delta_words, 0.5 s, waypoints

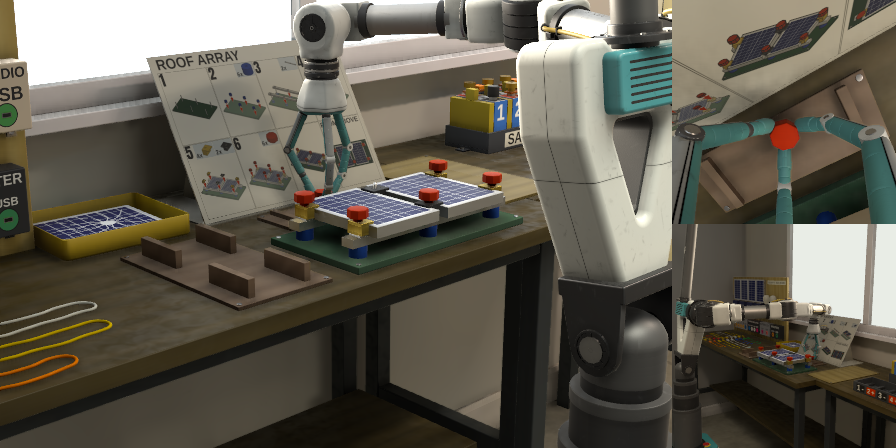R -25 511 1892, 0 100 0, 96 0 -29, 25, tips 0 -17 199, 16 10 199, -17 10 199. Base. Camera 525, 0 29 96, 100 0 0

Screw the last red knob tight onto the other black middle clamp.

R right 2 up 83 near 3 ccw 9 close 14t500518494i477486491m523486491 B500500500
